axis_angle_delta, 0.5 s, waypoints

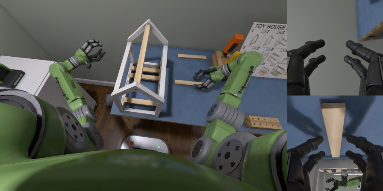R 529 -276 33, 0 56 -83, -100 0 0, 44, tips 18 -30 147, 18 30 146, -18 30 146, -18 -30 147. L 615 340 151, 76 -64 0, 0 0 -100, 40, tips 18 28 146, 18 -28 146, -18 -28 147, -18 28 147. Base. Camera 95 8 645, 43 6 -90, 13 -99 0

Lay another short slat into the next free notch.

right position: 0.0 0.0 -1.1; rotation: -0.98 0.17 0.05 0.3; gripper: 4.4; thumb: 0.0 0.0 0.0; index: 0.0 0.0 0.0; middle: 0.0 -0.1 0.0; ring: 0.0 0.0 0.0
left position: 0.0 0.0 0.0; rotation: -0.51 -0.86 -0.05 0.1; gripper: 4.0; thumb: 0.0 0.1 0.0; index: 0.0 0.0 0.0; middle: 0.0 0.0 0.0; ring: 0.0 0.0 0.0
base: 0.0 0.0 0.0
